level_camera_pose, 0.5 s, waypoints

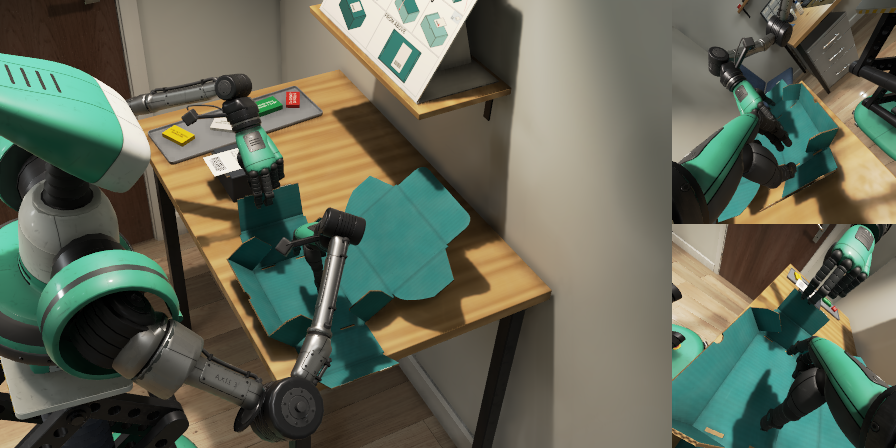R -30 1157 1171, -1 100 1, -43 -1 90, 72, tips 15 -12 123, 16 106 123, 6 44 75, -10 40 66, -21 39 60. L -135 1093 1316, 9 100 -3, -43 6 90, 24, tips 15 -27 124, 24 -66 126, 6 -67 125, -10 -40 66, -22 -39 60. Base. Camera 1255, 1 66 75, 100 -2 0
R492789543499600501457499590072t500500500i500500500m500500500r500500500l500500500 L466773579509600497457506590024t500500500i500500500m500500500r500500500l500500500 B500500500

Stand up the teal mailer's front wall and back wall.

R488808552500600498457502590071l501500500 L464783566511599505457500590024t500501500m499500500l501499499
